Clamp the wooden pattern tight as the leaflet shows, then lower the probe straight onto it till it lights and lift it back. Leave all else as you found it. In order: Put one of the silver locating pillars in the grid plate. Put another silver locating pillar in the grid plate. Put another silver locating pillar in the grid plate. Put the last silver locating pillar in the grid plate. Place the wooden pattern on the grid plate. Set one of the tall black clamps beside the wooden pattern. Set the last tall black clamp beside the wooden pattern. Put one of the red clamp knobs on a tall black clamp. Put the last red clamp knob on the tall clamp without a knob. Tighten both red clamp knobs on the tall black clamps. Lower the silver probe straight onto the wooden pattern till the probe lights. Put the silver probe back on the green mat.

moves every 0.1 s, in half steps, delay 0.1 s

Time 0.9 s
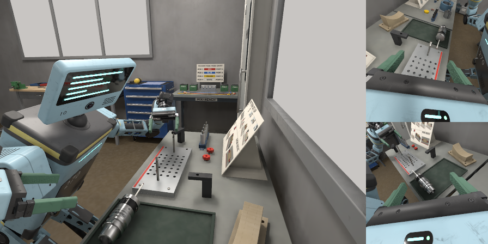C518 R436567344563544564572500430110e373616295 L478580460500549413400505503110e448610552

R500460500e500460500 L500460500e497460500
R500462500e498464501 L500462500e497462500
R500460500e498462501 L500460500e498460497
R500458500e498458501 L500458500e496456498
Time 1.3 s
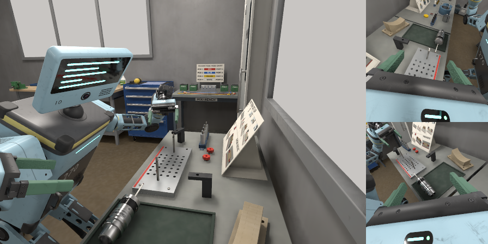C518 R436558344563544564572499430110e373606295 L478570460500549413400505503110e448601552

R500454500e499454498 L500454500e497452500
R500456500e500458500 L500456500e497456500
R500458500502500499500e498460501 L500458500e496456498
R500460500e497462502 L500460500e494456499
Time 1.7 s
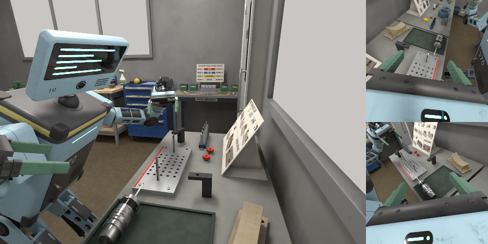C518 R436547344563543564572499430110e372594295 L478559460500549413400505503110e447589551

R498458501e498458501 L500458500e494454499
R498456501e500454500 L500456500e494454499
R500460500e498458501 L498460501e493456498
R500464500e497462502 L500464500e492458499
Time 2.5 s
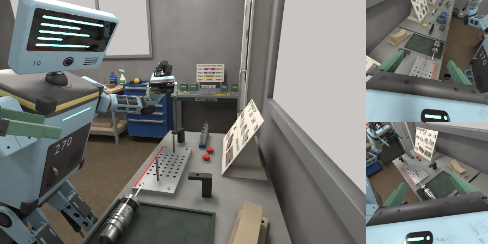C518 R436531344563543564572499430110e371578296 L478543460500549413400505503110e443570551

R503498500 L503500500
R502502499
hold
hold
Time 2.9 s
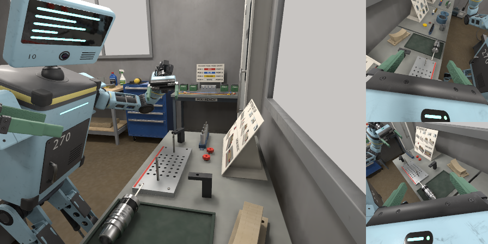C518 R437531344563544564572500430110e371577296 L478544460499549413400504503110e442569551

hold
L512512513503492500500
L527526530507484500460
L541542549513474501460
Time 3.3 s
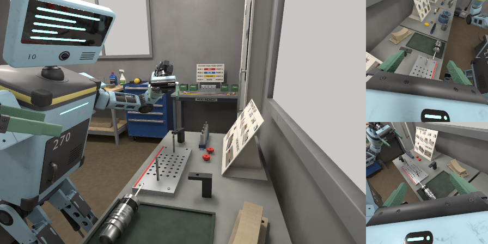C518 R437531343563544564572500430110e371577296 L480545462503551414400504499110e441569552

L552552564517466503460
L558558569522458506460
L559560571523452508468
L560560572524448509500
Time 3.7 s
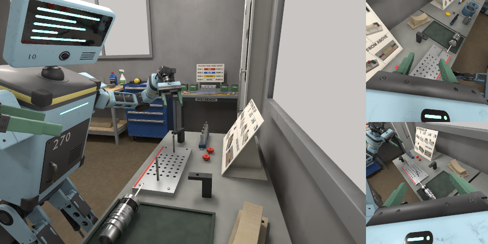C518 R437531344563544564572500430110e371577296 L491557476523562425404503472055e434568559

L556562573524446512500
L555562576523444515500
L555560576521444519500
L555560576520444520500
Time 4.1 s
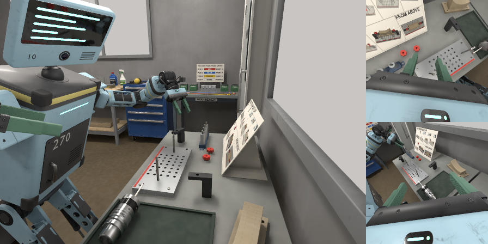C518 R437531344563544564572500430110e371577296 L505572494542578455426501433045e430565564

L552560574518446521500
L550562572514448522500
L548562569511452522500
L545566561508456521500
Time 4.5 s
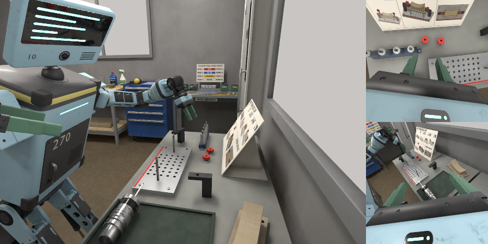C518 R437531344563544564572500430110e371577296 L515584508542588478453500412045e433566562

L542566551507462520500
L531556532505474514500
L519540516503484508500
L509522506502492503500
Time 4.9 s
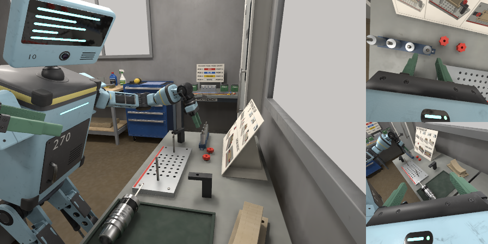C518 R437531344563544564572500430110e371577296 L523598518534594492477500403045e438568556

L504510499
L502504499500498500500
hold
hold
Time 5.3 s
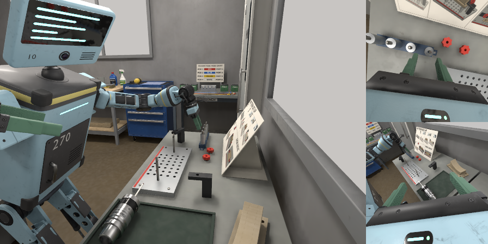C518 R437531344563544564572500430110e371577296 L524600518533594493479500402045e438569555

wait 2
L505508494
L512520489500502500500
L515534489
L514540492
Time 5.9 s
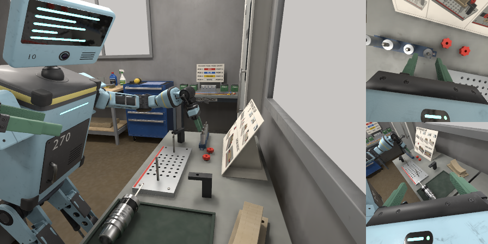C518 R437531344563544564572500430110e371577296 L526604517533594493478500402045e440570553

L514542495
L512540499
L509530499
L506520498499500498500
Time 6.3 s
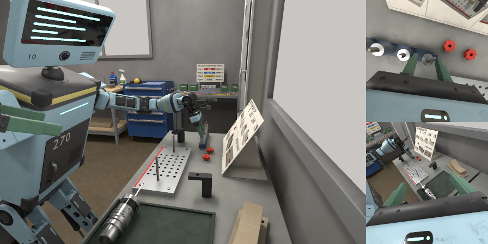C518 R437531344563544564572500430110e371577296 L528611516533594493478500402045e440573551

L503510500
L500504500
hold
L500500500500500500460
L500500500500500500460
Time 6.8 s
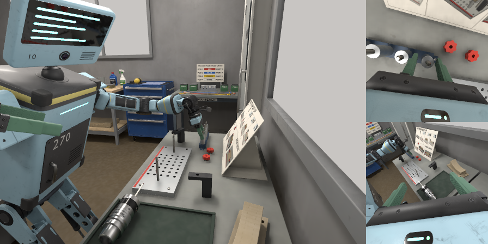C518 R437531344563544564572500430110e371577296 L529613516534594492478500402045e440574551

L500500500500500500460
L500498500500500500471
hold
hold
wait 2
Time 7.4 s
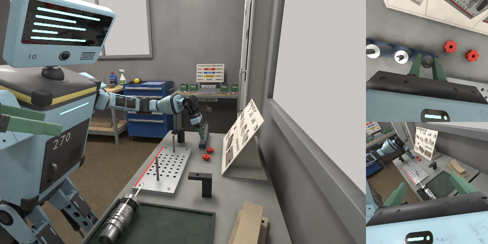C518 R437531344563544564572500430110e371577296 L529613516534594492478500402027e440574551

L500476500
L498454497
R500500500 L487444482500502500500
L472450461
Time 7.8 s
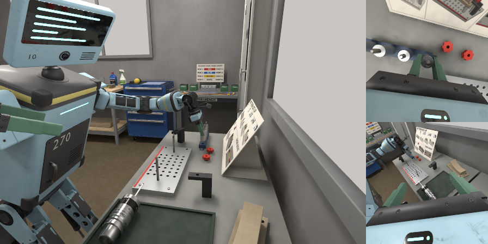C518 R437531344563544564572500430110e371577296 L528607515534594492478500402027e441572551

L454462440500504500500
L443476425501506502500
L437490417501506502500
L436496413500506500500
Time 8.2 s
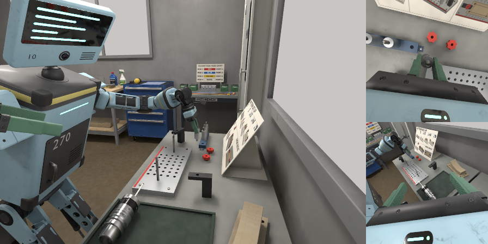C518 R437531344563544564572500430110e371577296 L518600502534594492475500403027e441571552

L433500412500508500500
L433500412500508503500
L436500413500508503500
L437498414501508502500
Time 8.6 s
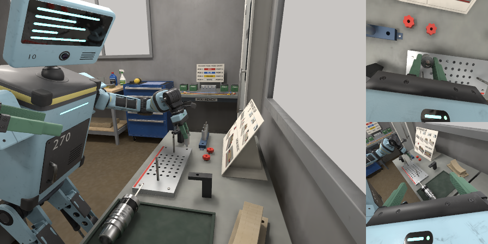C518 R437531344563544564572500430110e371577296 L502599480533594490469500405027e443575546

L435498414500506500500
L435500414500506500500
L435500414500508500500e530492456
L436498413500508500500e535468460
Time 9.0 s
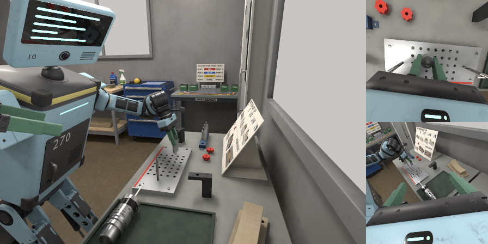C518 R437531344563544564572500430110e371577296 L489599464533594488465501406027e447577539

L436500416500506503500e536464454
L436508416500506503500e532478442
L441520422500506500500e527496438
L450528432500504500500e520494446
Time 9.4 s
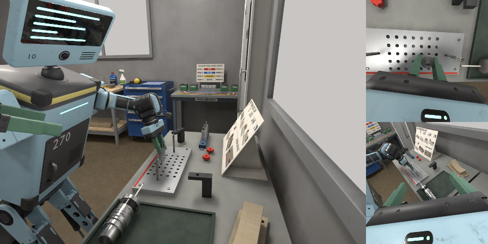C518 R437531344563544564572500430110e371577296 L474601443532594487460501408027e456572525

L468534456e511498467
L486532481500502500500
L495526496
L500510500
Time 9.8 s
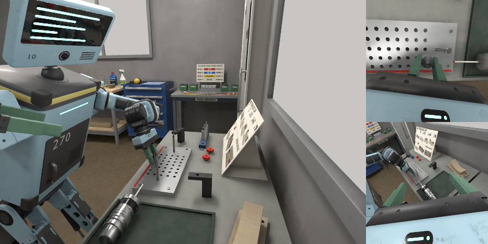C518 R437531344563544564572500430110e371577296 L469608437532594487459501409027e457572520

hold
hold
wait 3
L498502501
L495504504
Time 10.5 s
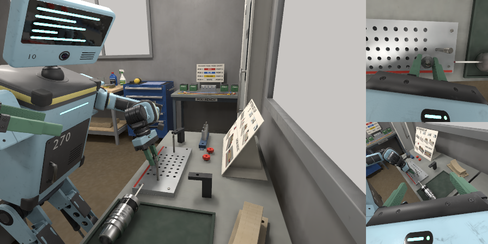C518 R437531344563544564572500430110e371577296 L469608437532594487459501409027e457573520

L494506505
L497508502
L498510501
L500510500
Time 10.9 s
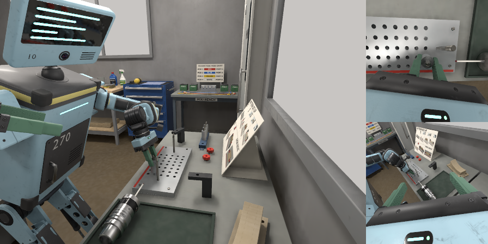C518 R437531344563544564572500430110e371577296 L469610438532594486459501409027e456574521

L500510500
L500510500
L501510502
L501510502
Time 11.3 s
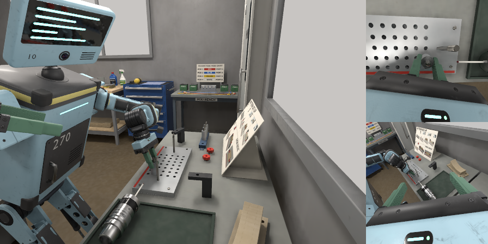C518 R437531344563544564572500430110e371577296 L469612438532594486459501409027e456575521

L498510501
L498510501
L498514501
L500500500
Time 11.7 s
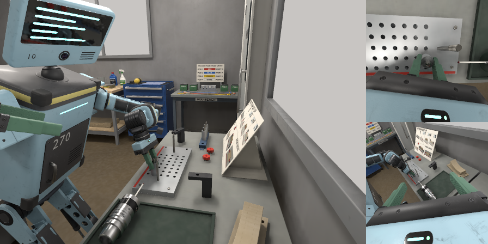C518 R436531344563544564572500430110e371577296 L469613438532594486459500409027e455576522

L500500500501500502500
hold
hold
hold
hold
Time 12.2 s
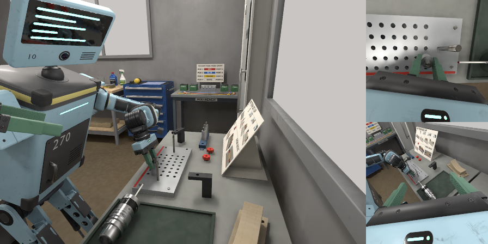C518 R437531344563544564572500430110e371577296 L469613438532594486459501409027e456576521

L501500502500500500518
hold
L500500500
hold
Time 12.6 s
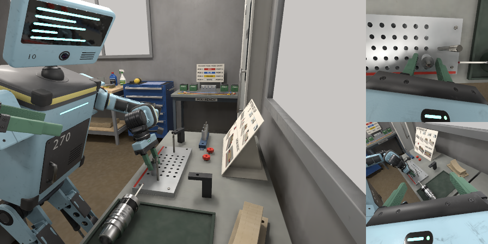C518 R437531344563544564572500430110e371577296 L469613438532594486459501409045e456576522

L496488501
L491464504
L487438509
L489418515e516442505
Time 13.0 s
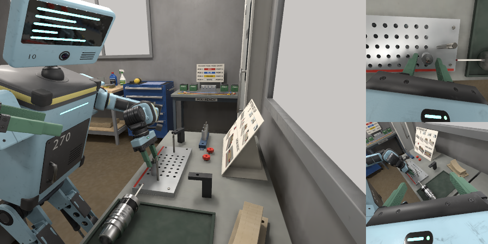C518 R437531344563544564572500430110e371577296 L467608439532594486459500409045e456574522

L504416532501498502500e513426528
L524430557501496502500e496440552
L542452578498494501500e478464575
L555472589498494501500
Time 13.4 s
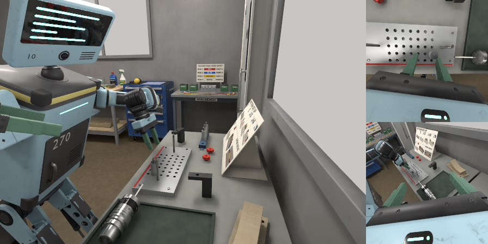C518 R437531343563544564572500430110e371577296 L471591450532594487461500408045e456560532

L559488591500494500500
L562496591500494500500
L562502591500494500500
L562504591500494500500
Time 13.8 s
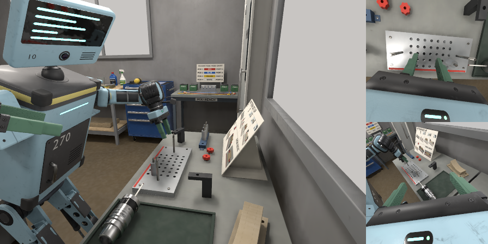C518 R437531344563544564572500430110e371577296 L483589468532594488465500406045e449559545

L560504592500494500500
L561502590500494500500
L561504590502494499500
L562504591502494499500
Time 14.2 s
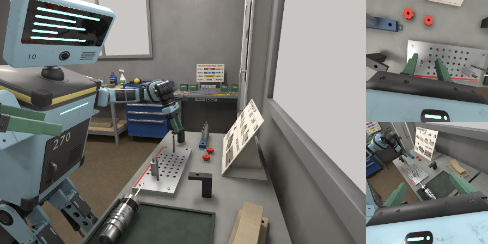C518 R437531344563544564572500430110e371577296 L496590488532594489469500405045e440558557

L562504591500492500500
L560504592500492500500
L561504590499494498500
L561506590499494498500
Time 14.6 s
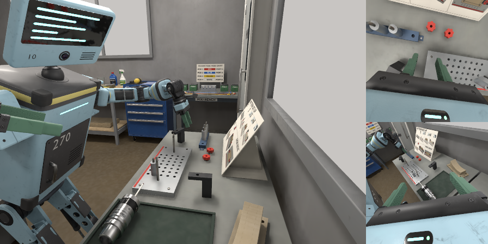C518 R437531344563544564572500430110e371577296 L511591510532594491474500403045e434557562

L562512588502494499500
L561520584502496499500
L554526567502496499500
L538530542
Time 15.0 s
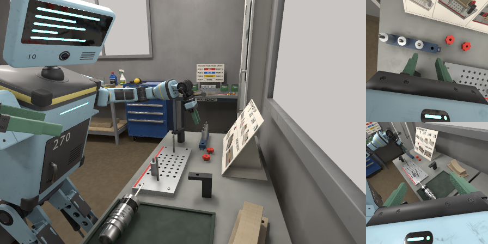C518 R437531344563544564572500430110e371577296 L524595528532594492477500403045e436558561

L521526519
L509516506
L504506499
hold
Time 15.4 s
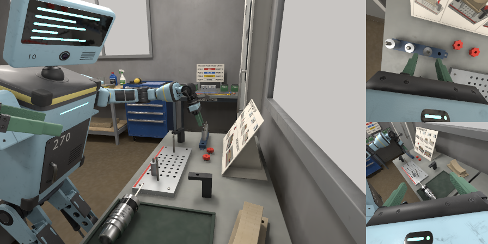C518 R437531344563544564572500430110e371577296 L527599531533594493478500402045e437559560

hold
hold
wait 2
L504512499
L509526496499498498500
